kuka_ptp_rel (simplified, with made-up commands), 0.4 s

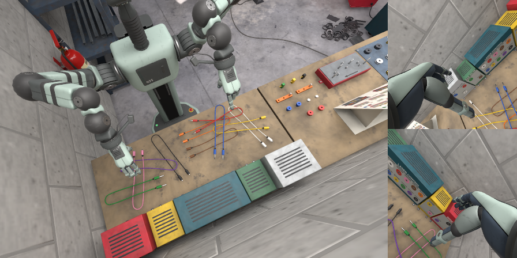R joints 152 37 57 105 69 -15 -26, 506 -203 438, 0 0 -100, 100 0 0, 81, tips 13 -10 103, 17 89 104, 3 84 105, -11 88 103. L joints 162 35 62 100 78 -26 -28, 457 194 518, 0 0 -100, -100 0 0, 60, tips 13 11 103, 13 -88 104, 5 -37 63, -8 -33 56. Torso joints 793. Base. Camera 732 -5 1092, -35 8 -93, 41 91 -8

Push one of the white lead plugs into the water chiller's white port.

R: GRIP(59.8)
R: SET_index({index_x -2.6, index_y 0.0, index_z -0.1})
R: SET_middle({middle_x 2.2, middle_y -30.8, middle_z -38.9})
R: SET_ring({ring_x 2.1, ring_y -41.8, ring_z -44.4})
